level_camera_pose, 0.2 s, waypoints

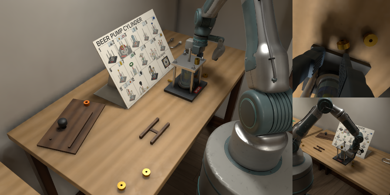R 223 653 1012, -9 98 -17, 87 -1 -50, 31. Base. Camera 695, 0 62 78, 100 0 0
R556663503491598483587499450031 B500500500

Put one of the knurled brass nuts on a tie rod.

R556665503491598483587500450031
